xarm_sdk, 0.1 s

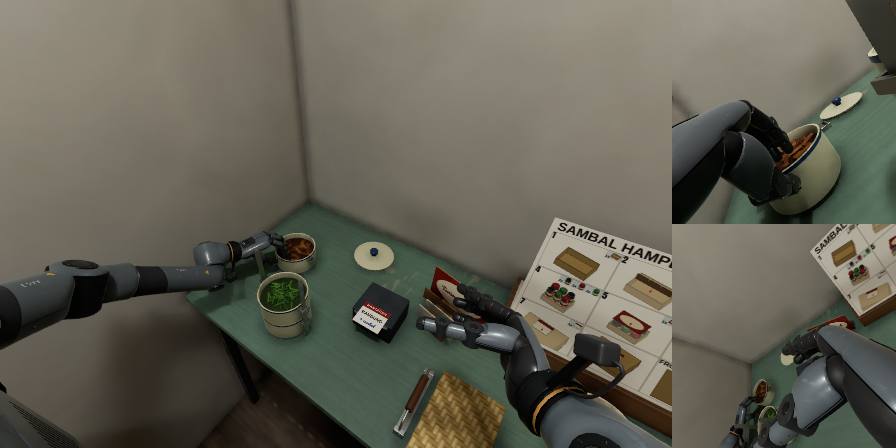R 472 -219 1248, 19 96 -19, 88 -26 -41, 96, tips 17 -13 122, 29 106 123, 6 107 125, -18 107 121. L 714 317 871, 49 -28 -82, -76 32 -56, 26, tips 17 -26 124, 25 -68 125, 6 -68 125, -14 -68 121. Base. Camera 173 -228 1627, 65 39 -65, 50 -87 -3
right.set_servo_cartesian([472.2, -219.5, 1247.7, -115.1, -63.2, 11.4])
right.set_gripper_position(850)
right.move_thumb(16.8, -12.7, 121.9)
right.move_index(29.1, 106.0, 123.5)
right.move_middle(5.6, 107.0, 124.6)
right.move_ring(-18.0, 106.8, 121.1)
left.set_servo_cartesian([714.3, 316.6, 871.3, -145.6, -3.2, -114.8])
left.set_gripper_position(227)
left.move_thumb(16.8, -25.7, 123.7)
left.move_index(25.4, -67.8, 124.8)
left.move_middle(5.6, -68.0, 124.6)
left.move_ring(-14.5, -68.3, 121.1)
base.move(0.0, 0.0, 0.0)

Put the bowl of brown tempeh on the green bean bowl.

right.set_servo_cartesian([472.1, -219.4, 1247.7, -115.0, -63.3, 11.4])
left.set_servo_cartesian([714.4, 316.7, 861.1, -145.7, -3.1, -114.7])
left.set_gripper_position(225)
left.move_thumb(16.9, -25.7, 123.6)
left.move_index(25.2, -67.8, 124.8)
left.move_middle(5.6, -68.4, 124.6)
left.move_ring(-14.3, -68.3, 121.1)
